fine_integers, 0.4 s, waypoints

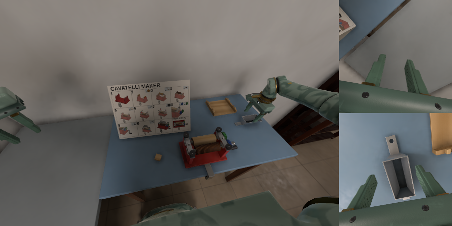R 482 -573 85, 2 1 -100, 100 -2 2, 71. L 387 350 317, 0 -1 -100, -62 79 -1, 36. Base. Camera 144 -15 591, 66 -13 -74, -19 -98 0
48216,-57332,8505,22406,21967,288,7115,38654,35019,31748,10216,-29705,195,3601,0,0,0

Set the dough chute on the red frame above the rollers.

48553,-57480,3795,22153,22103,234,7115,38656,35030,31741,10216,-29705,194,3601,0,9,2
